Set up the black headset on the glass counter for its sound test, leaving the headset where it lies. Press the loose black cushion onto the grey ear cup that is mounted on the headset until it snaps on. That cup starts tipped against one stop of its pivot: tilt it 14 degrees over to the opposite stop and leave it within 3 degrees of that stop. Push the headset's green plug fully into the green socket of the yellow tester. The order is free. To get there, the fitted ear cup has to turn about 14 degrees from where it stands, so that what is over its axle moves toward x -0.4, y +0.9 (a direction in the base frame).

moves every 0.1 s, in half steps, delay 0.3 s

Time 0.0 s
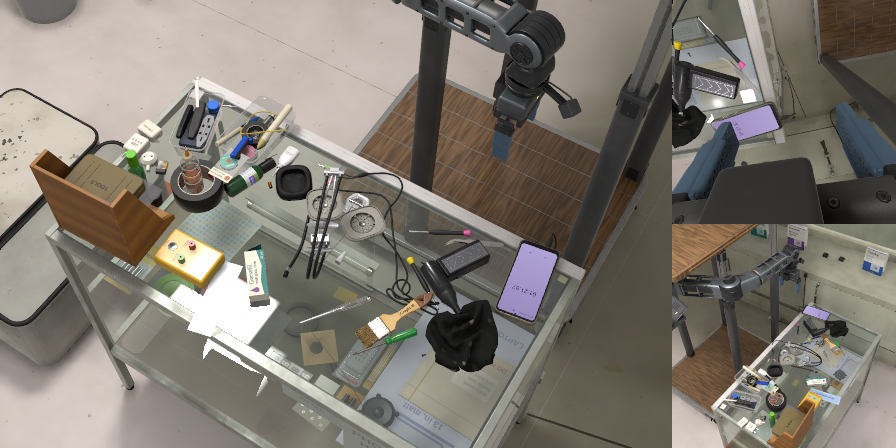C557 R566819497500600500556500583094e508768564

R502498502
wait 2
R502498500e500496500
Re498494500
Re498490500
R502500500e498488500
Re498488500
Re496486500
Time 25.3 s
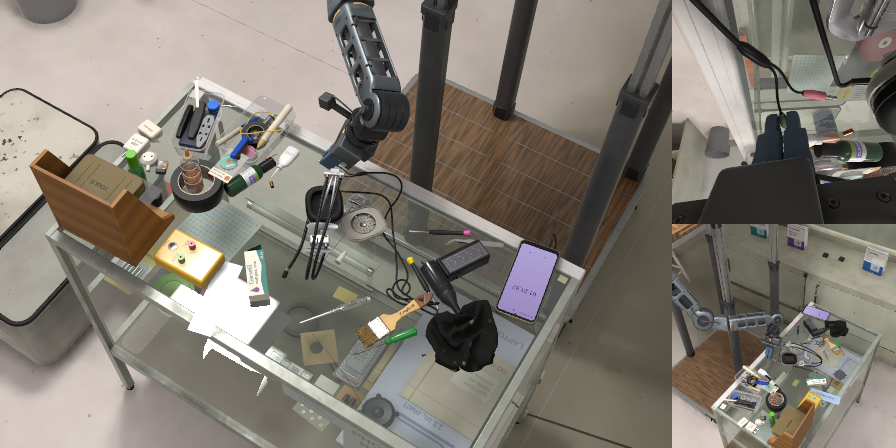C557 R484869525457589517462500407007e496810603

R500472514492500480500
R500480508494500486500
R500488506
R502494502500500498500
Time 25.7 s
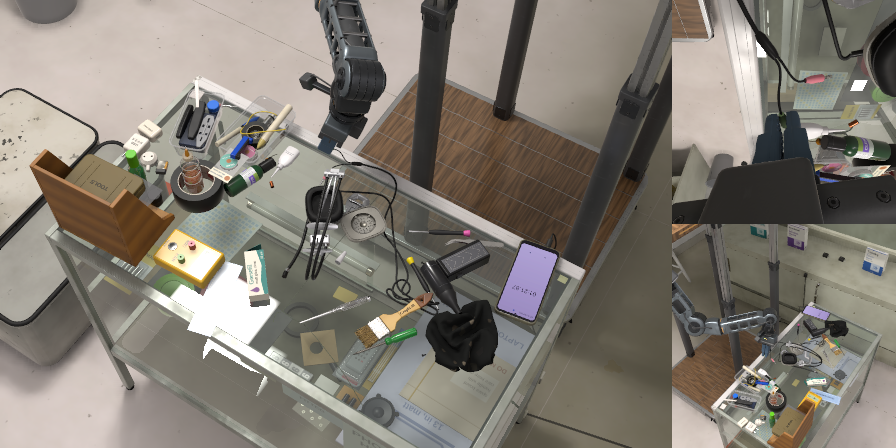C557 R484862528474596510463500407007e491813611

hold
hold
hold
hold
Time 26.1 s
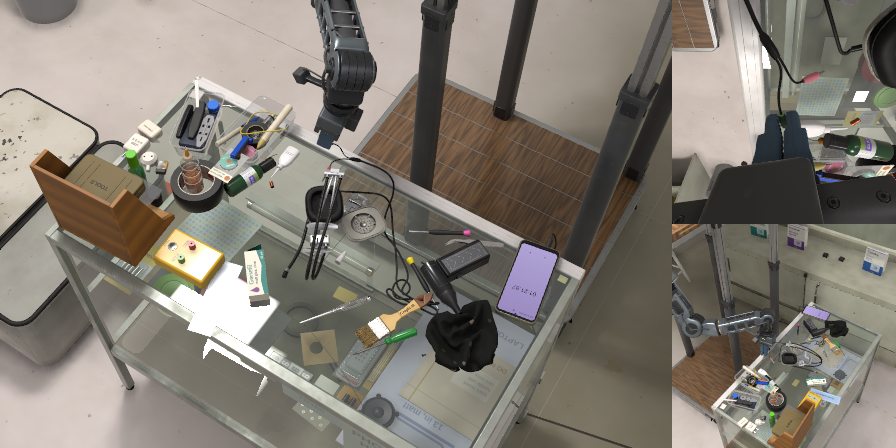C557 R483861529478597509462500407007e491814612

hold
hold
hold
R510476502496500492500
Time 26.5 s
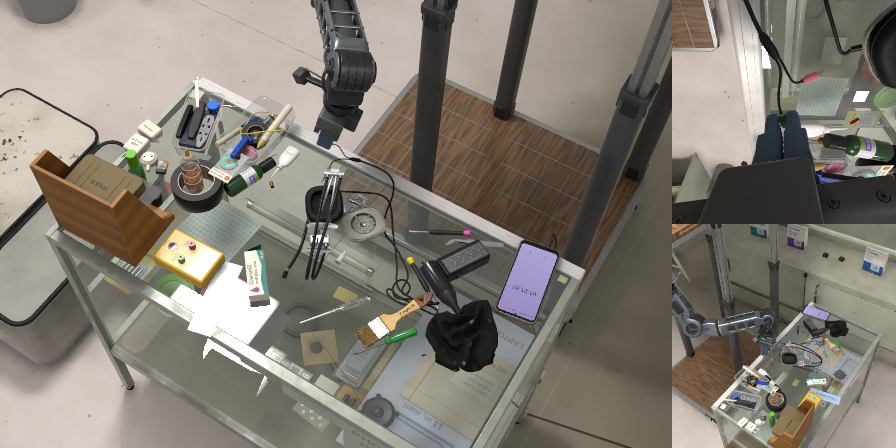C557 R483861529477597509462500407007e491814612

R520450500492500482500
R528428500490500474500
R534414500490500470500
R536404500488500466500e480490498
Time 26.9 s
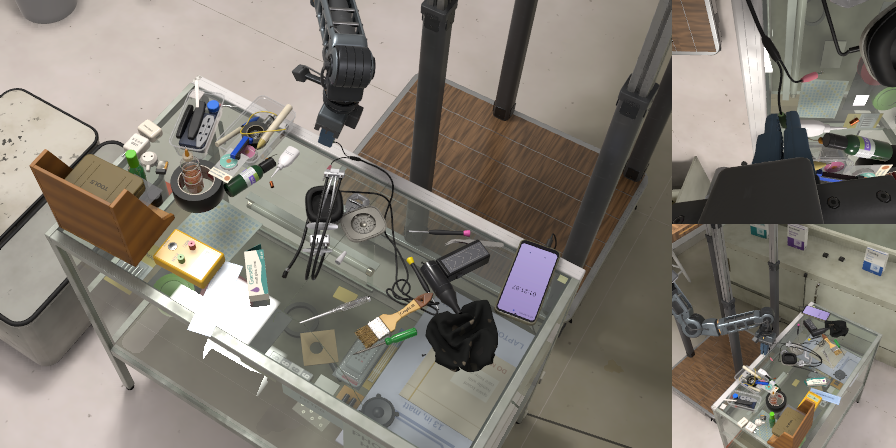C557 R485856529484598506463500407007e490814613

R538402500486500466500e462480500
R538402500488500464500e454474500
R536402500488502464500e460474498
R524410498486506466500e462476502
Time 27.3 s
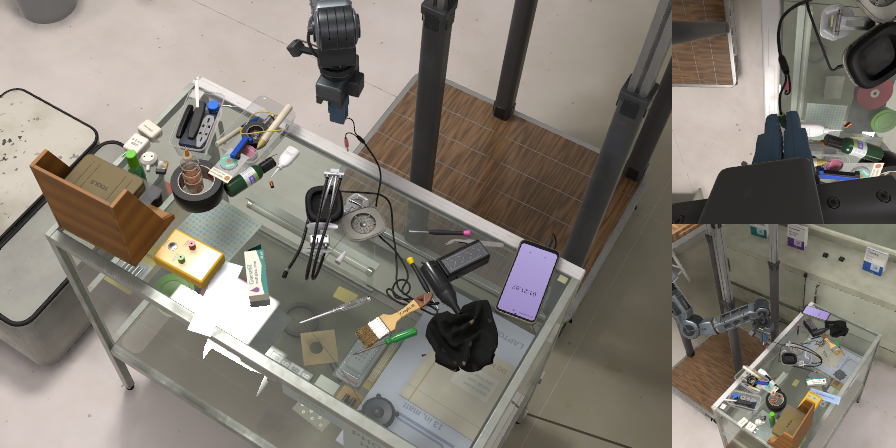C557 R492837528507600496463499407007e486812614

R506422494486510468500e460478508
R474452488488518472500e468488516
R444484482490526478500
R430508487492532484500
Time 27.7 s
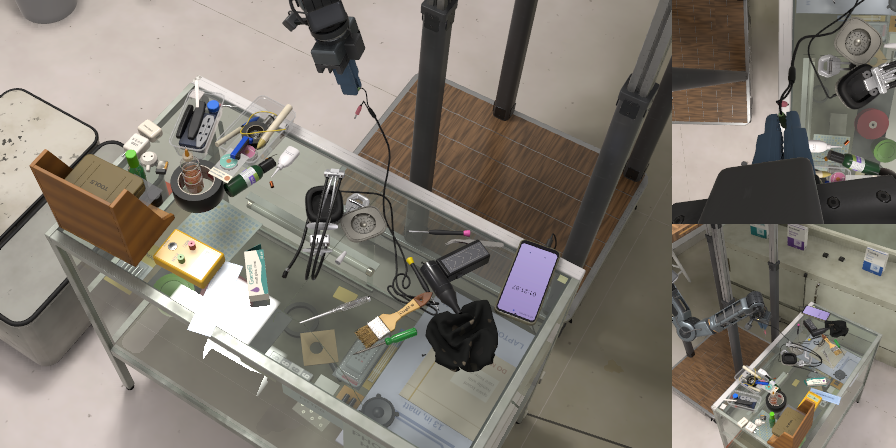C557 R497818528531594486459499409007e477807614

R430522495494536490500
R434532503494538494500
R442538508494536496500
R444540510494536498500
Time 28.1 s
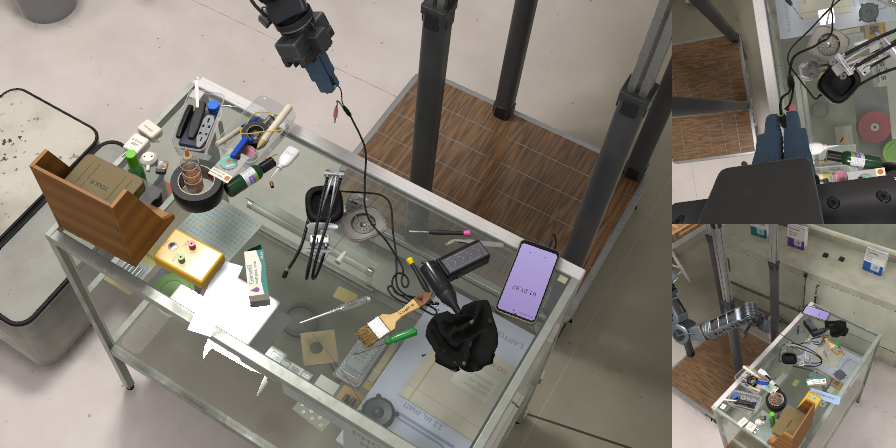C557 R483819525538588472439501420007e474808620

R446538510496536498500
R448534504496538498500
R452528494496538498500
R456518482494536498500
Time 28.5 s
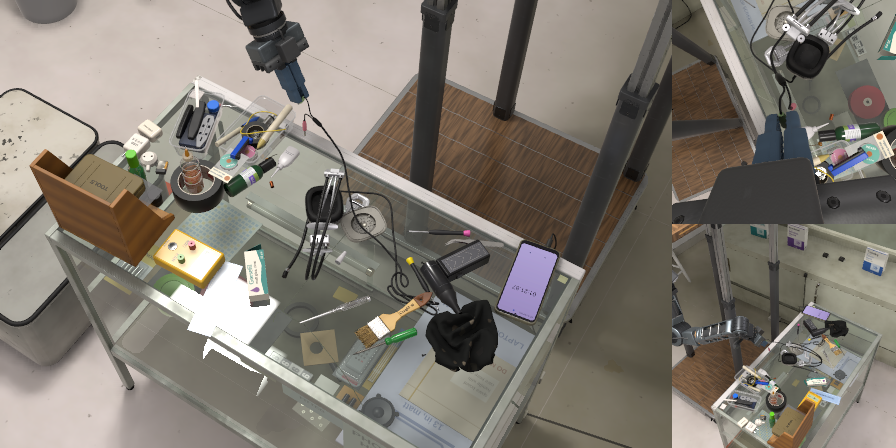C557 R471827527532586460422500437007e477813627

R458512472494538500500
R462508464494538500500
R464506462494536500500
R464504464494536500500
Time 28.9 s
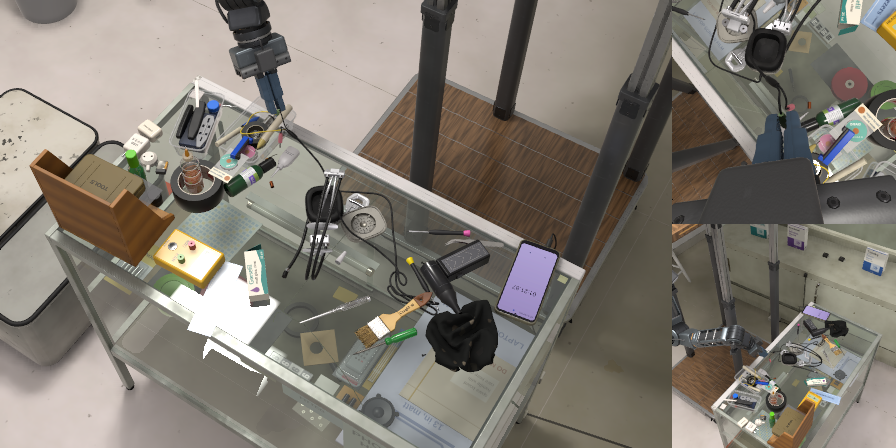C557 R459833524520584449407500464007e480817631

R462504462494538500500
R462506458494538500500
R460510452494536500500
R458514442494536502500
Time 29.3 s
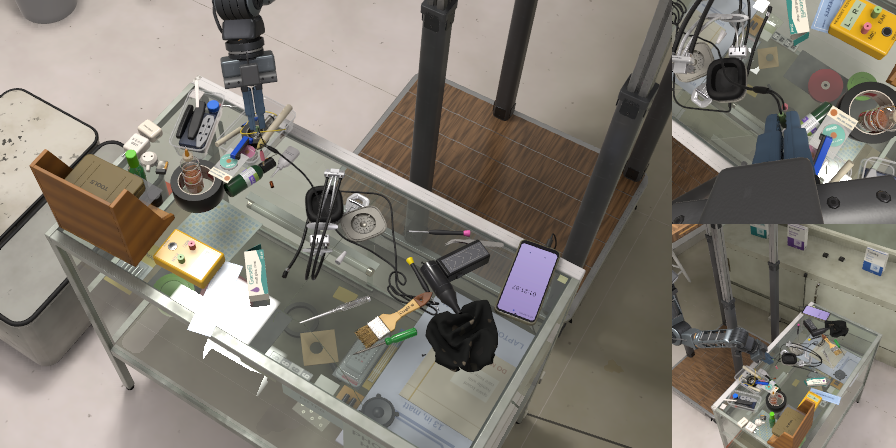C557 R451835515505581442400500491007e481817628

R458516436494538504500
R457518432494538504500
R457520430494536502500
R455520430494536502500
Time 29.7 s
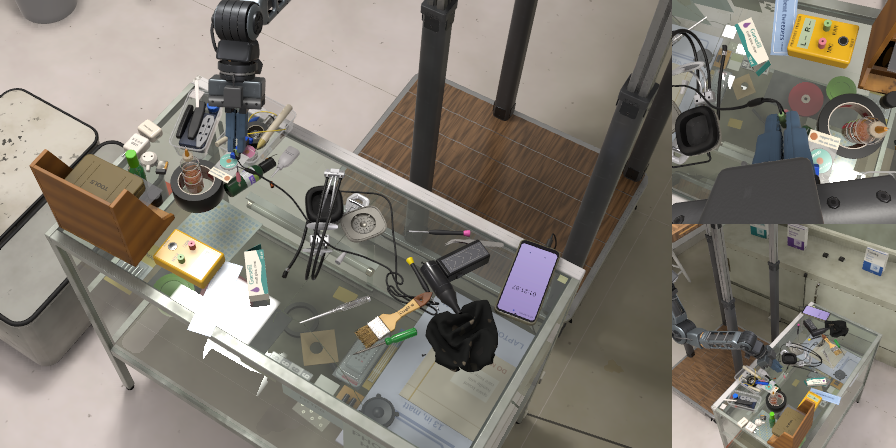C557 R441839503488579440402500519007e480813620

R455520432494538504500
R457518432494536504500
R460516436496534504500
R468510452496528502500e523428418
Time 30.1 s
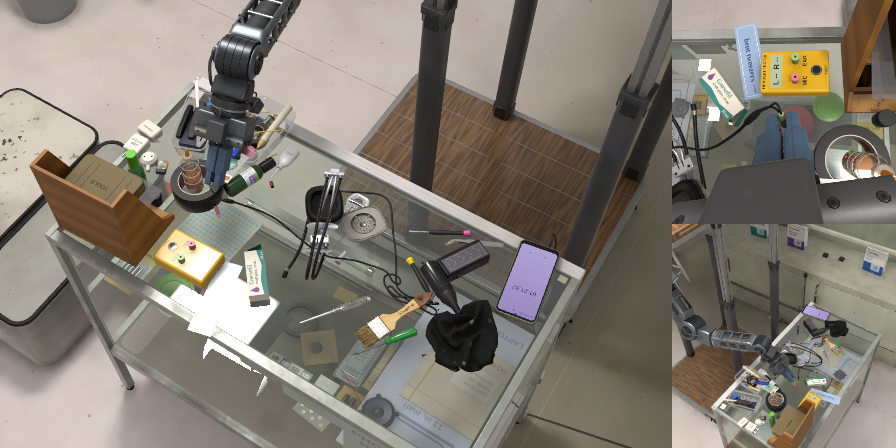C557 R430844488471576442411500545007e480803606

R482506466496518502500e525438434
R496504484498508502500e516464464
Re504488486
hold
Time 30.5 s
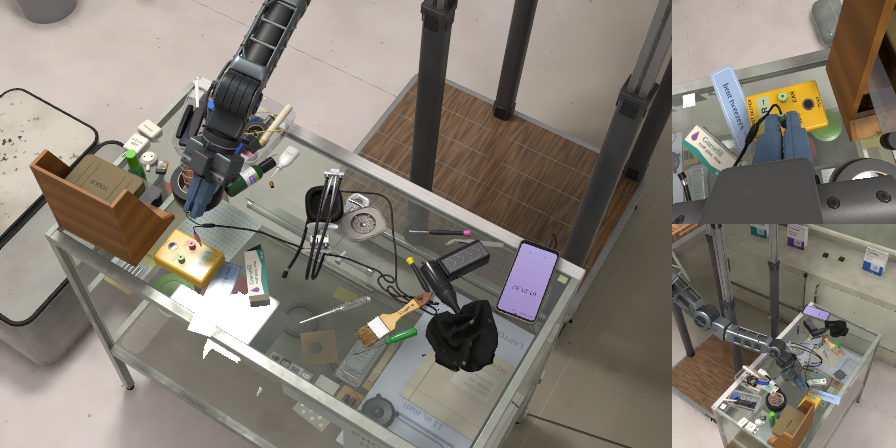C557 R423848477458574447421500562007e484788590

hold
hold
hold
hold
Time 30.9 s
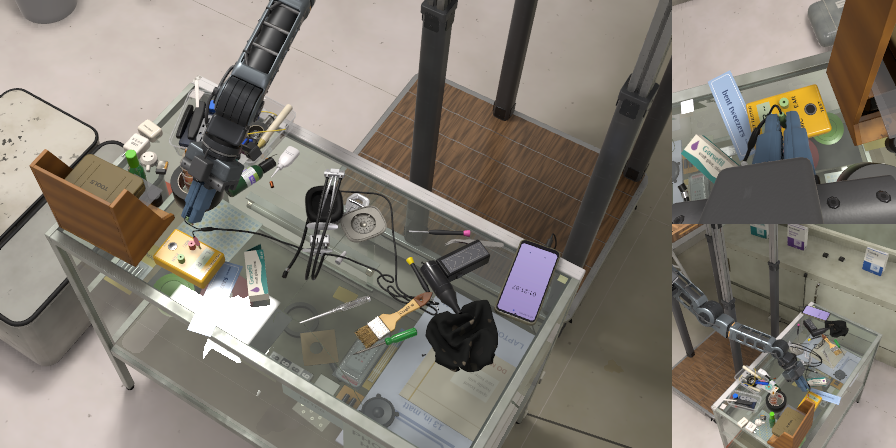C557 R423848477457573447422500562007e485787588

hold
hold
hold
hold
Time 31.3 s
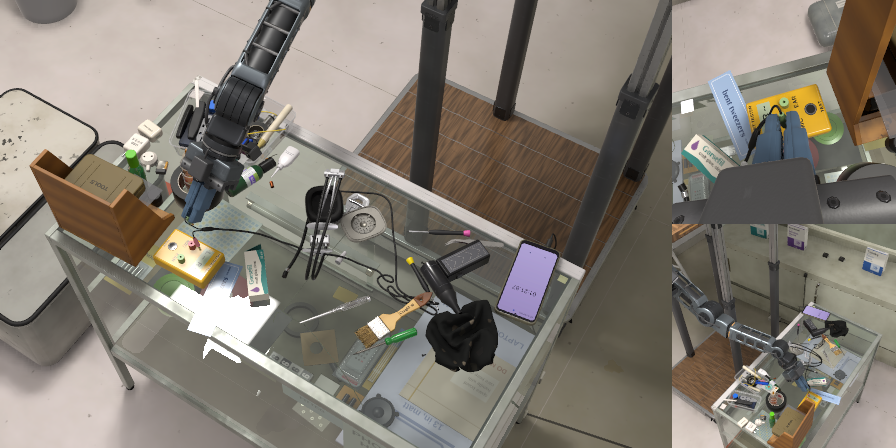C557 R423848477457573447422500562007e485787588

hold
hold
hold
hold
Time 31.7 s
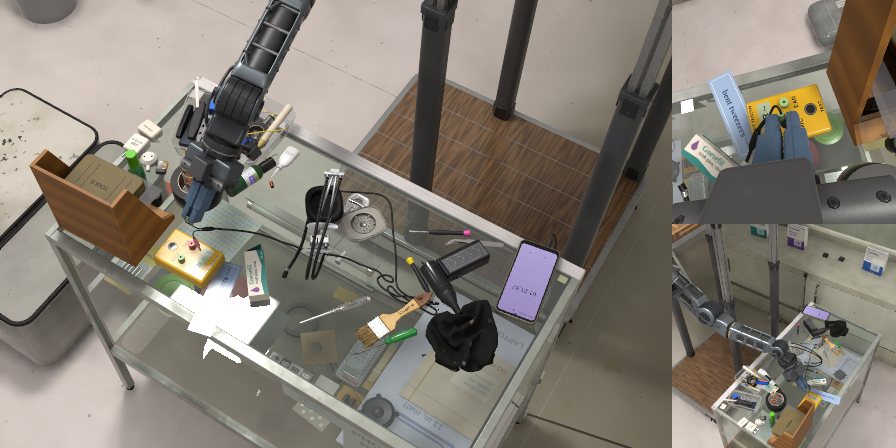C557 R423848477457573447422500562007e485787588

hold
hold
Re498506498
hold
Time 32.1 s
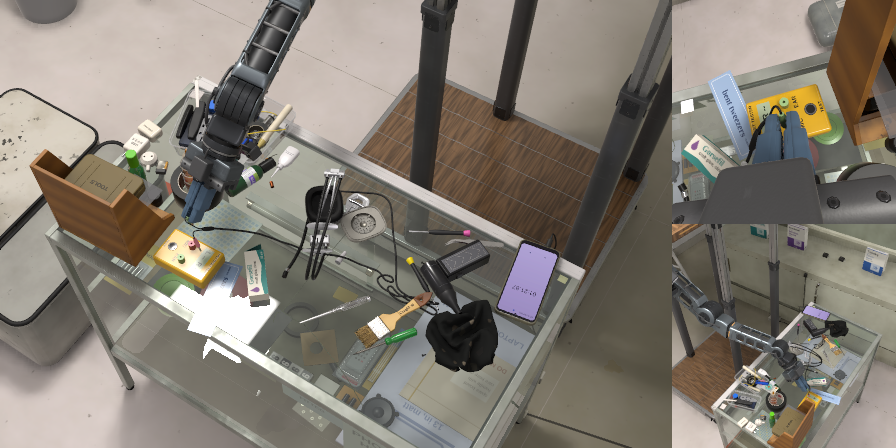C557 R423848477457573447422500562007e485787588

hold
hold
hold
hold
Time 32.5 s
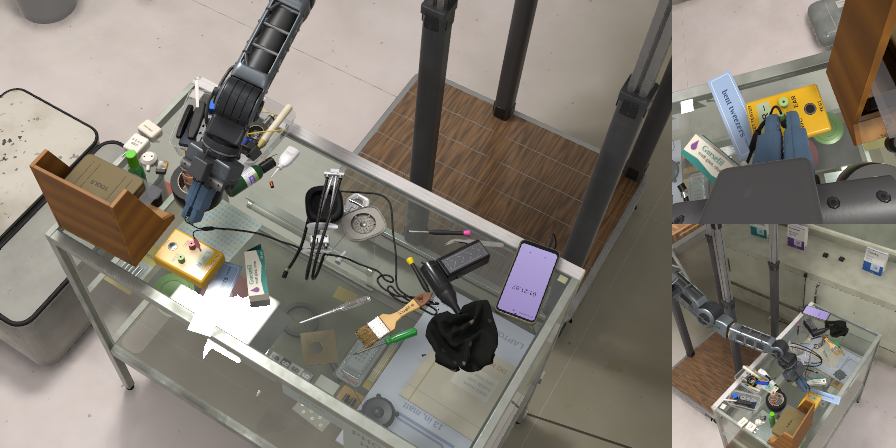C557 R423848477457573447422500562007e485788588

hold
hold
hold
hold
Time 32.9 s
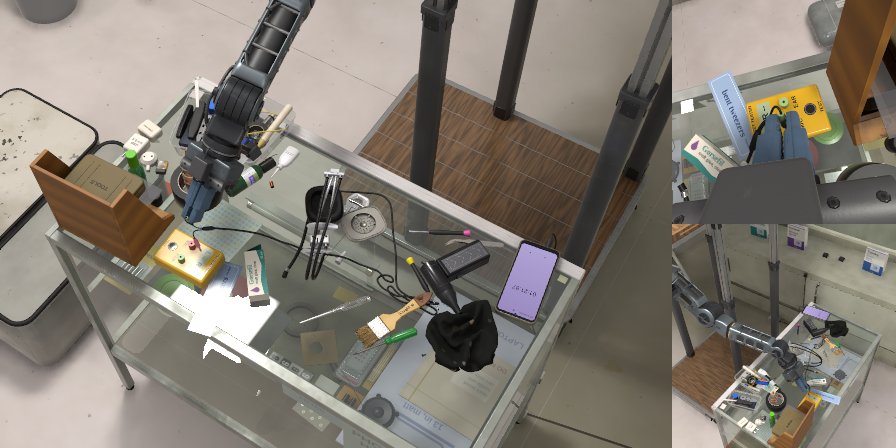C557 R423848477457573447422500562007e485788588

hold
R502494500
R502490498
R502486496e512498490
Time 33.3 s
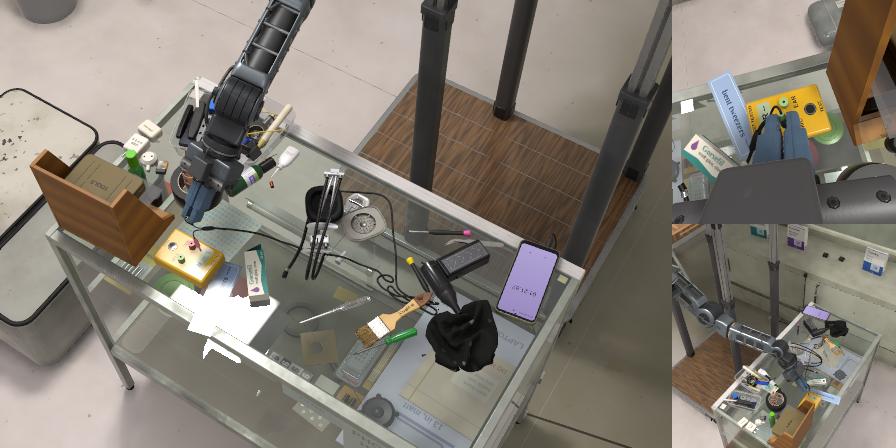C557 R423848477457573447422500562007e485788588

R502486494498500500500e518500488
R502490496e518500490
Re518500492
R502498502e518500492
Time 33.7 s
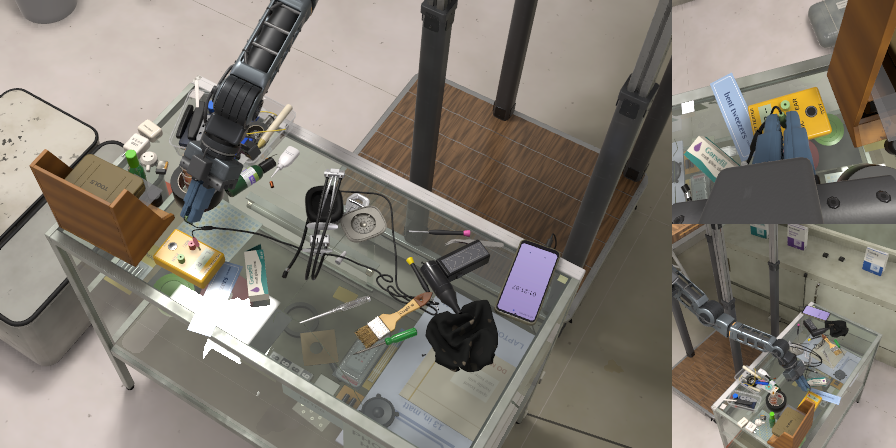C557 R423847476458573446422501562007e487788587

R502502506e518502494
R504504506e516502494
R504504506502502502500e512500494
R502502504e506500496
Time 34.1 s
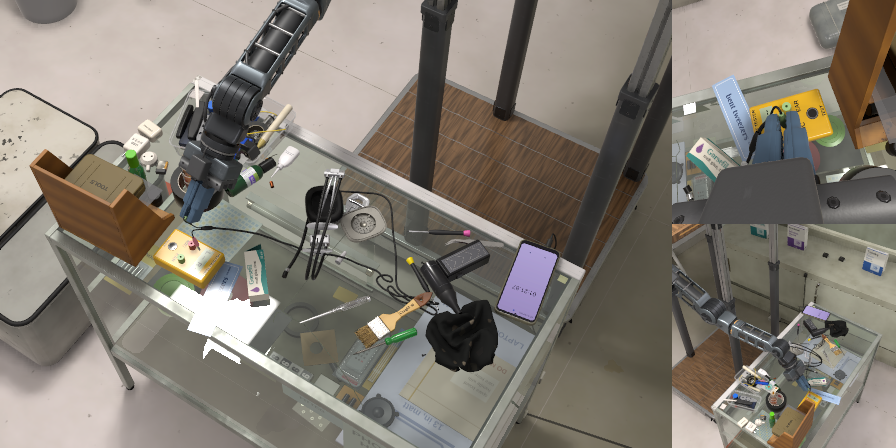C557 R422847476458573446422501562007e490788585

R502498502500500500500e502500498
hold
hold
hold
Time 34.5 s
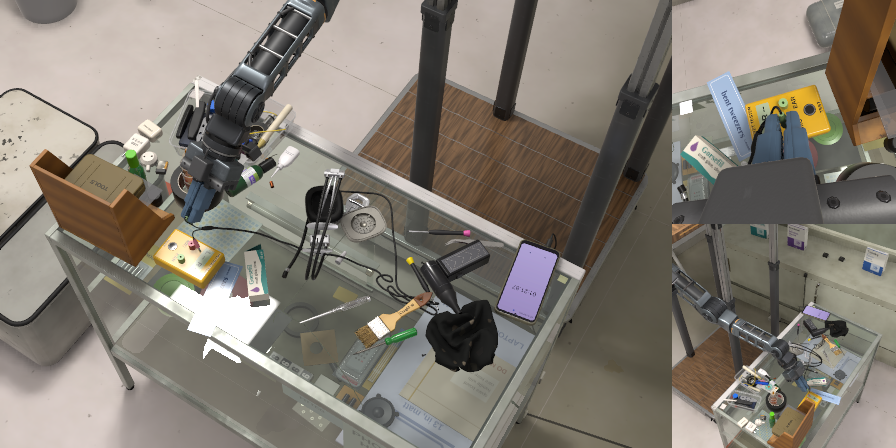C557 R423848477457573447422500563007e492789585

hold
hold
hold
hold
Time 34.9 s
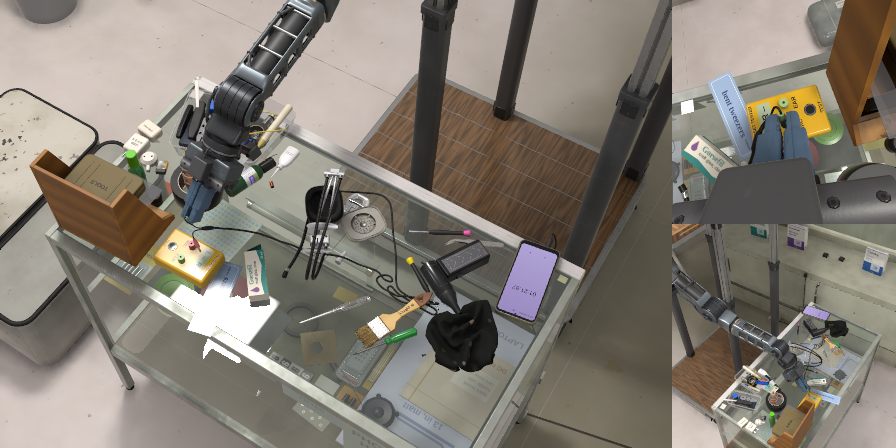C557 R423848477457573447422500563007e492789585

Re502508500
hold
Re502518502
Re502522502
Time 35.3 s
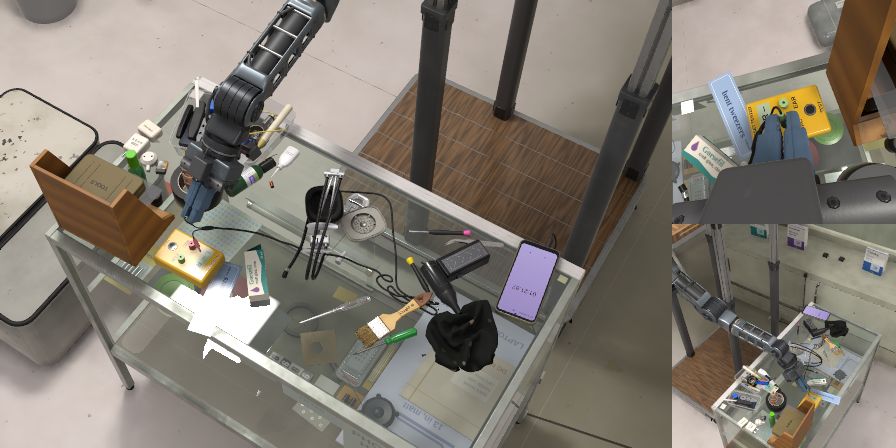C557 R423848477457573447422500563007e492789585

R502496502e504528502
Re504526500
Re504528500
Re502530500
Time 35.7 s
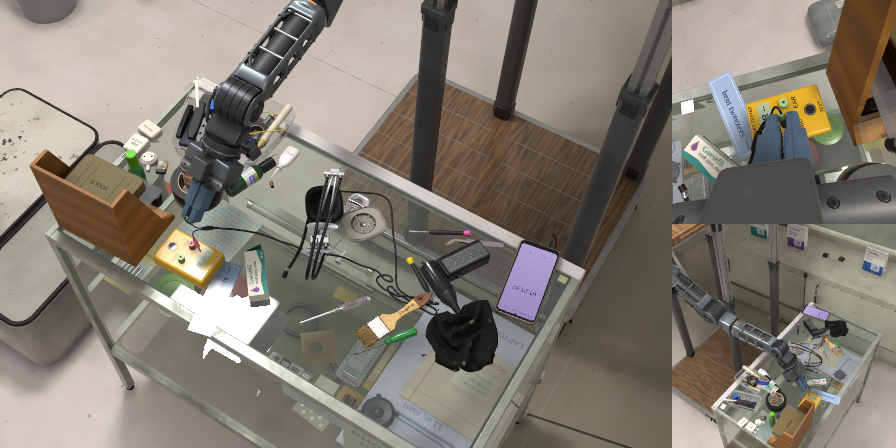C557 R423848477457573447422500563007e493794585

Re502532500
Re502534498
Re502534498
Re502536498
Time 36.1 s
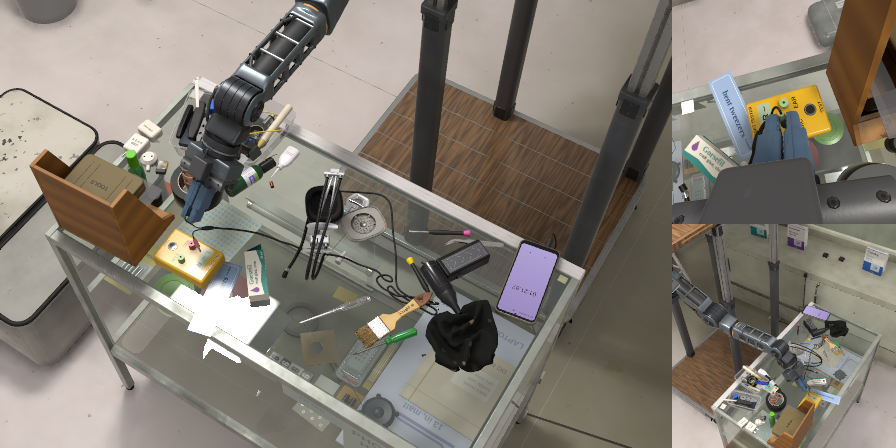C557 R423848477457573447422500563007e494801585

Re502536496
Re500536496
Re500534496
Re500534494
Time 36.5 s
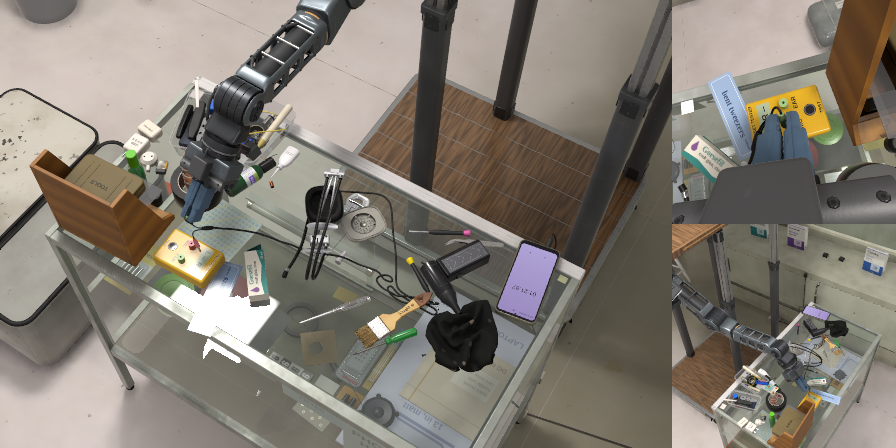C557 R423848477457573447422500563007e494809585

Re500532494
Re498530494
Re498528494
Re498528494
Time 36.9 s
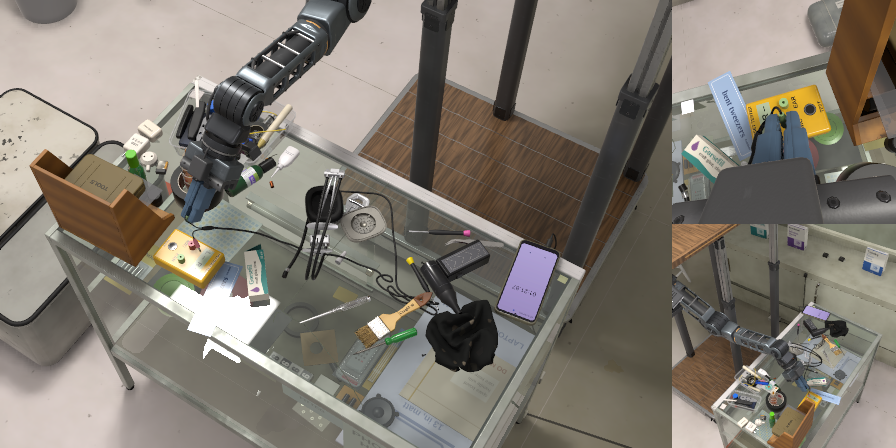C557 R423848477457573447422500563007e495815584

Re498528492
Re498528492
Re498528492
Re498526492
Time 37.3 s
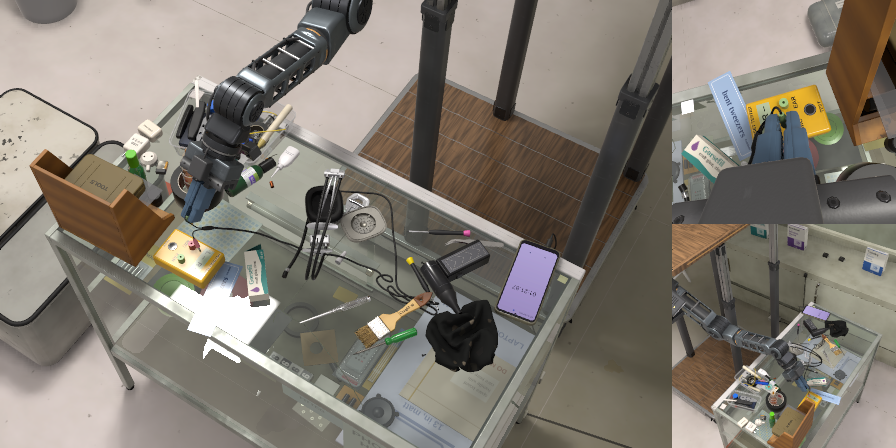C557 R423848477457573447422500563007e494823583

Re496524492
Re496524492
Re496524492
Re496524492
